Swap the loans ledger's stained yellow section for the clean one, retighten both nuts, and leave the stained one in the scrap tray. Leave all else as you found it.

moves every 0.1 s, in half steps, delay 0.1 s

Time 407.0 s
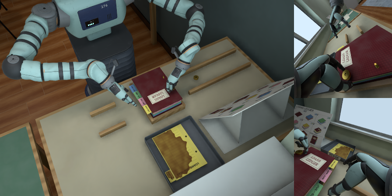C556 R472725404544587524547500412050t513496605i512582606m505537562e370669404 L519733423500600500559500580019t512483604i513439605m506463562e550699511

Lt500497500i500505500
Lt500497500i500505500
Lt500496500i500501500
Lt500496500i500499500
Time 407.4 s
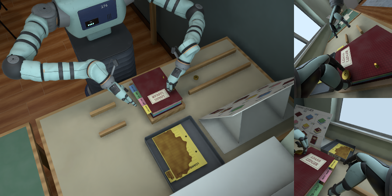C556 R472725404544587524547500412050t513496605i512582606m505537562e370669404 L519734423500600500559500580014t513480604i513442606m506463562e550699511

Lt500496500i500499500
Lt500496500
Lt501496499i501507498
Lt502484495i503520494m500500498
Lt503473489i505530488m500500497
Lt503470486i505531485
Lt504469486m500500497
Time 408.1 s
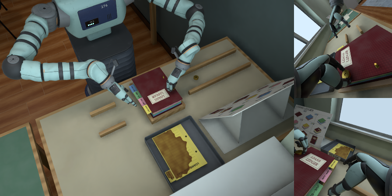C556 R472725404544587524547500412050t513496605i512582606m505537562e370669404 L519734423500600500560500580009t512476604i513444605m506463560e550699511

L500496502500504500500i505530486
L498496502500522500500m500500497
L498496502500542500500
L498496502500550500500
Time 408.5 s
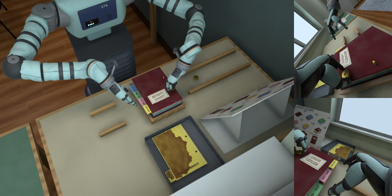C556 R472725404544587524547500412050t513496605i512582606m505537562e370669404 L519734423500600500572500569009t514475604i513444605m506463556e549699508

L498496502500550500500i505531485m500500498
L496496502500552500500
L496496504500548500500
L496496504500530500500t499471486m500500498
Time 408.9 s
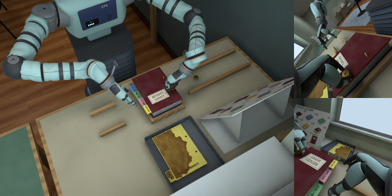C556 R473725404544587524547500412050t513496605i512582606m505537562e370669404 L519734422499600500593501537008t517475604i512444605m506463555e545699501

hold
hold
L498496504500500500500t497471486m500499499
hold
hold
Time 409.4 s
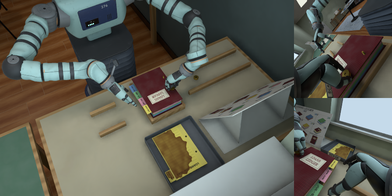C556 R472725404544587524547500412050t513496605i512582606m505537562e370669404 L519734422499600500594501533008t517474604i512444605m506462553e545698500

hold
Lt497475489i505528488
Lt498489497i502512497
Lt500501500i500499500
Lt500501500i500499500
Lt500501500i500499500
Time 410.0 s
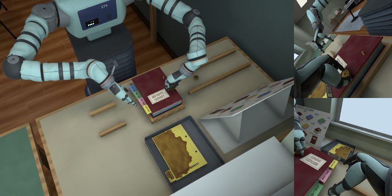C556 R472725404544587524547500412050t513496605i512582606m505537562e370669404 L519734423499600500594501533012t517476604i512442605m506462552e545698500

Lt500502500i500499500
Lt500505500i501496500
Lt498512500i501489500m500501504
Lt497515500i501486500m500501505
Lt497512500i500491500m500500505
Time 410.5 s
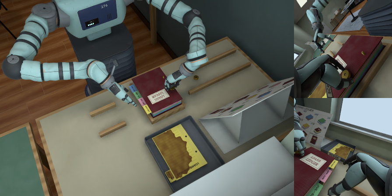C556 R472725404544587524547500412050t513496605i512582606m505537562e370669404 L519734423499600500594501533023t516484604i513434606m506463554e545698500

Lt497507500m499500505
Lm499500505
Lm500501504
hold
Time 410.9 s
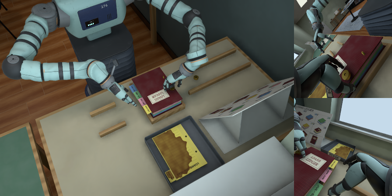C556 R472725404544587524547500412050t513496605i512582606m505537562e370669404 L519734423499600500594501533035t513494604i513428606m505463561e545698500

hold
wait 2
L498490502
L498480502500498498500
L504472508500488498500
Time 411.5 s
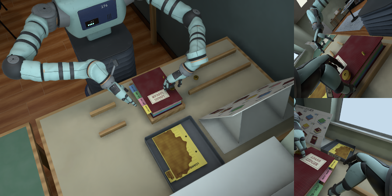C556 R472725404544587524547500412050t513496605i512582606m505537562e370669404 L519732423499600500594501533035t513494604i513428606m506464562e545697500

L515468517500476500500
L530474531500460500500
L544484542500446500500
L557494555500442500500
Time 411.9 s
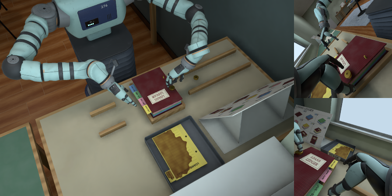C556 R472725404544587524547500412050t513496605i512582606m505537562e370669404 L524727427500600500583500555035t513494604i513428606m506464562e551695512

L565504563500442500500
L569516565500446502500
L567526565500452502500
L563536559500460500500
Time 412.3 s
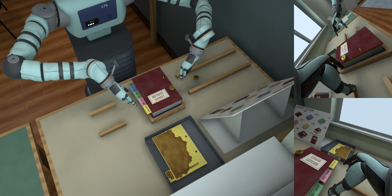C556 R472725404544587524547500412050t513496605i512582606m505537562e370670404 L539730441499600500552501585035t513494604i513428606m506464562e556691535

L557546553500468500500
L542552542502478500500
L527552529502486498500
L513540515500492498500
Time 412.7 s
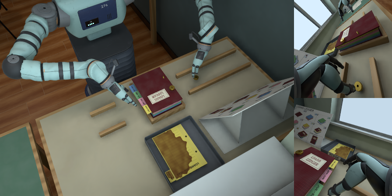C556 R473725404544587524547500412050t513496605i512582606m505537562e370670404 L551741451499600500532500595035t513494604i513428606m506464562e555692546

L502524504
L498512500
hold
hold
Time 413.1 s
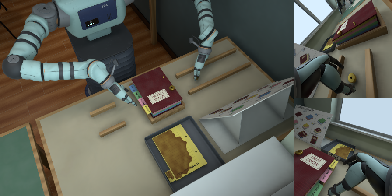C556 R473725404544587524547500412050t513496605i512582606m505537562e370670404 L552746452500600500530500595035t513494604i513428606m506464562e554694546

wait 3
L496496500
hold
L498496500
hold
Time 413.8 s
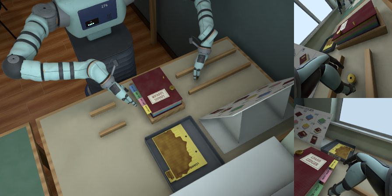C556 R473725404544587524547500412050t513496605i512582606m505537562e370670404 L552746452500600500530500595035t513494604i513428606m506464562e554694546

hold
L498500502t500495500i500504500
L498504502t500494500
L498510502i500504500
L498516502t500495500i500504500
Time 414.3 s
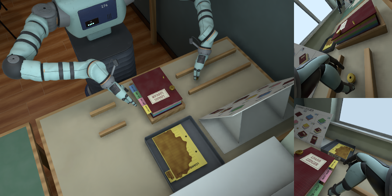C556 R473725404544587524547500412050t513496605i512582606m505537562e370670404 L552748452500600500530500595029t513489604i513432606m506464562e554695546

L498518504i500505500
L498516504t500496500i500505500
L498512502t500496500i500506500
L498506502i500506500
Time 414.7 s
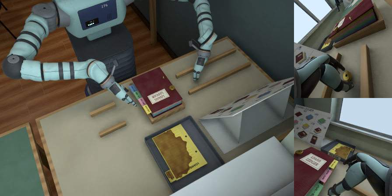C556 R473725404544587524547500412050t513496605i512582606m505537562e370670404 L552752453500600500530500595021t513485604i513438606m506464562e554697546

Lt499496500i500506500
Lt499496500i500506500
L498496500t500496500i500506500
Lt500496500i500506500
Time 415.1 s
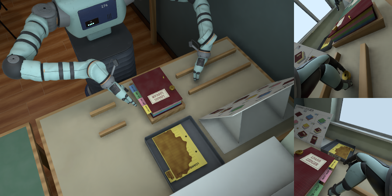C556 R473725404544587524547500412050t513496605i512582606m505537562e370670404 L552753453500600500530500595014t513481604i513444606m506464562e553698546

Lt500498500i500502500
Lt501495499i501506498
Lt501490497i502511496m500500498
Lt501486496i502514495m500500497
hold
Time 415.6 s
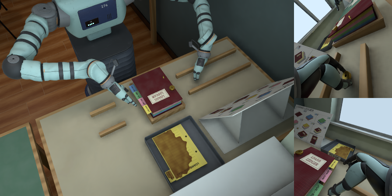C556 R473725404544587524547500412050t513496605i512582606m505537562e370670404 L552753453500600500530500595012t513480604i513447605m506464561e553698546

Li502513496m500500497
L498492502m500500497
L498488502
L498480500m500500497
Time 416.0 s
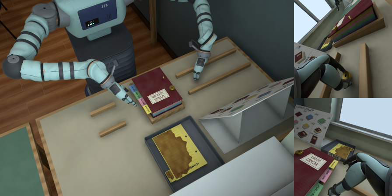C556 R473725404544587524547500412050t513496605i512582606m505537562e370670404 L552752453500600500530500595011t513479604i513447605m506463558e554697546

L498474500
L498480502
Lm500500498
hold
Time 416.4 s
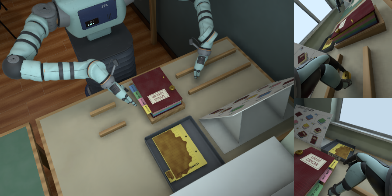C556 R473725404544587524547500412050t513496605i512582606m505537562e370670404 L552749453500600500530500595011t513479604i513447605m506463555e554695547

hold
L496490500500496500500m500499499
L492480498500490500500
L488466499500482500500
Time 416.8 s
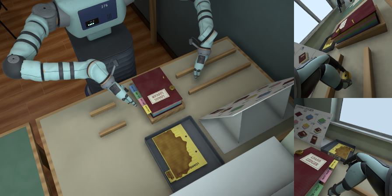C556 R473725404544587524547500412050t513496605i512582606m505537562e370670404 L551747452500600500527500596012t513479604i513447605m506463553e554694547

L486454499500474500500
L482446497500468500500
L480442495500468500500
L472448493500468500500
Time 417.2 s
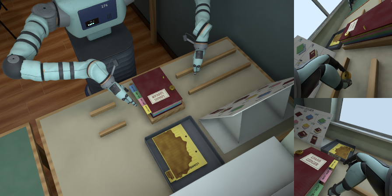C556 R473725404544587524547500412050t513496605i512582606m505537562e370670404 L548736452500600500505500600012t513479604i513447605m506462553e556686548

L459454490500466500500
L447462487500466500500
L437468485500468502500
L431474483500470502500
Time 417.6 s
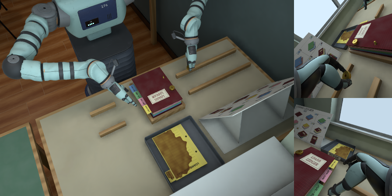C556 R473725404544587524547500412050t513496605i512582606m505537562e370670404 L537728449500600500479500598012t513479604i513447605m506462553e556684542

L429480482500472500500
L427486480500476500500
L427492482500482500500
L429498482500484500500
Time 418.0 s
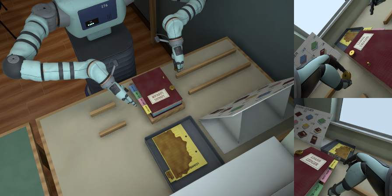C556 R473725404544587524547500412050t513496605i512582606m505537562e370670404 L522726444500600500462500592012t513479604i513447605m506462553e556689527

L433498483500486500500
L451498488500490500500
L470498496500494500500
L486496499
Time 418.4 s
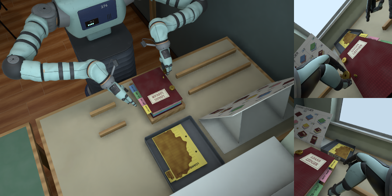C556 R472725404544587524547500412050t513496605i512582606m505537562e370669404 L511726441500600500454500589012t513479604i513447605m506462553e553691515

hold
L498498502
hold
hold
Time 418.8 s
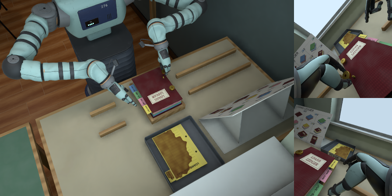C556 R472725404544587524547500412050t513496605i512582606m505537562e370669404 L510727441500600500454500589012t513479604i513447605m506462553e553692514

L496498498
L494502496
L494504496
L496506498
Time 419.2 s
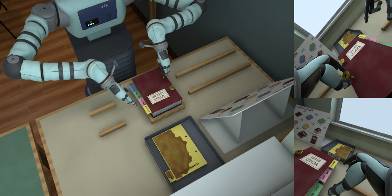C556 R472725404544587524547500412050t513496605i512582606m505537562e370670404 L510728440500600500454500589012t513479604i513447605m506462553e552692513

L496506500
L498506502
L498506502
L498506500
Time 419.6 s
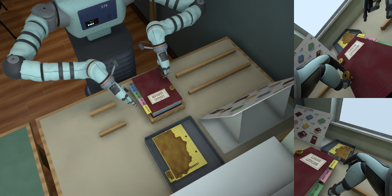C556 R472725404544587524547500412050t513496605i512582606m505537562e370669404 L509730440500600500454500589012t513479604i513447605m506462553e552694513

L500506500
L500506502
L498506502
L498506502t502487497
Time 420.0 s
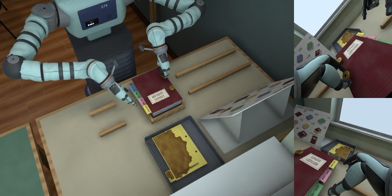C556 R472725404544587524547500412050t513496605i512582606m505537562e370670404 L509732440500600500454500589012t513479604i513447605m506462553e552695513

hold
hold
hold
L498498502
L498498502500506500500
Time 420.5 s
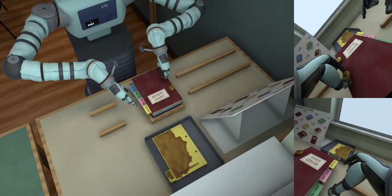C556 R472725404544587524547500412050t513496605i512582606m505537562e370669404 L510733440500600500454500589012t513479604i513446605m506462553e552696514

L496498502500540500500
L494498502500576500500
L494498502500592502500e511502550
L494498500500598502500
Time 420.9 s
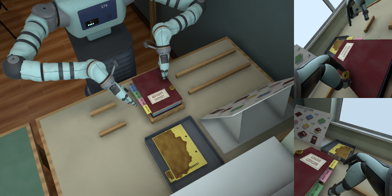C556 R473725404544587524547500412050t513496605i512582606m505537562e370670404 L509733440500600501501499600011t513479604i513446605m506462553e554696522

L494498500498598502500
L494498502498596502500
L492498502500596500500e493512474
L492498502500590500500
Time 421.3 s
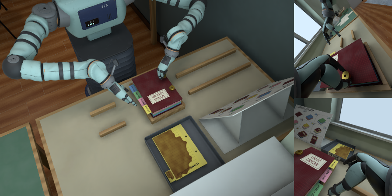C556 R473725404544587524547500412050t513496605i512582606m505537562e370670404 L509733440500600500568500573012t513479604i513447605m506462553e554695522

L492498500500556502500
hold
hold
Li502510497
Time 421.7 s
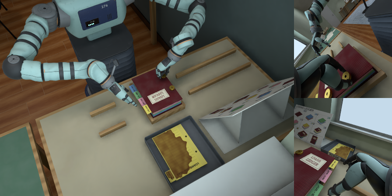C556 R473725404544587524547500412050t513496605i512582606m505537562e370670404 L508733440499600500584501554013t513481604i513449605m506462553e553696519

L496496500500500500500
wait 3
L496498502t501487497i500509497
Lt501495499i500504499
Lt500501500i501500500
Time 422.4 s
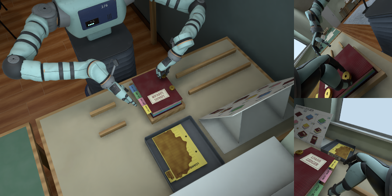C556 R473725404544587524547500412050t513496605i512582606m505537562e370670404 L508733440499600500584501554013t513481604i513448605m506462553e553696519

Lt500501500i501499500
Lt500501500i500498500
Lt500501500i500497500
Lt500504500i500495500
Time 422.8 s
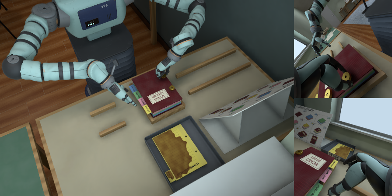C556 R472725404544587524547500412050t513496605i512582606m505537562e370670404 L508733440499600500584501554017t513484605i514446605m506462553e553697519

Lt500510500i500487500m500501504
Lt500514500i499483500m500501506
Lt500516500i499481500m500501506
Lt500511500i499486500m499500505
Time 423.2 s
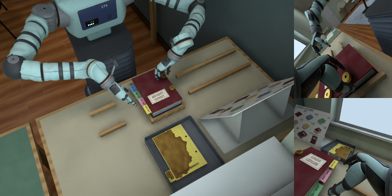C556 R472725404544587524547500412050t513496605i512582606m505537562e370670404 L508733440499600500584501554038t513497605i513429606m506464558e553697519

Lt500504500
Lm500500502
Li500499500
Lm500500501
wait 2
L510496501500500498500
